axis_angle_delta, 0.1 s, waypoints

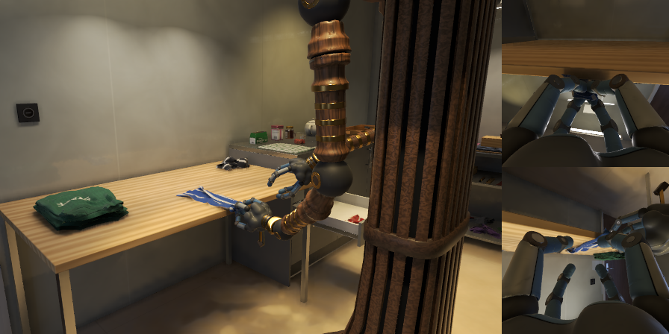R 533 -131 879, 67 42 -61, -1 83 56, 70, tips 0 -44 179, 45 0 179, 0 45 179, -45 0 179. L 599 35 803, 99 -14 0, 10 70 -71, 5, tips 0 14 173, 11 4 171, -3 -11 171, -11 0 171. Base. Camera -447 1040 1319, 68 -70 -22, -72 -70 0

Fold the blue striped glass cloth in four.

right position: 0.0 -0.1 0.0; rotation: 0.21 0.26 -0.94 0.7; gripper: 6.9; thumb: 0.0 0.0 0.0; index: 0.0 0.0 0.0; middle: 0.0 -0.1 0.0; ring: 0.0 0.0 0.0
left position: 0.0 0.0 0.1; rotation: -0.12 0.00 0.99 0.1; gripper: 0.0; thumb: 0.0 -1.8 -1.3; index: -2.7 -0.3 -2.1; middle: 0.3 2.8 -2.1; ring: 2.8 0.0 -2.1
base: 0.0 0.0 0.0
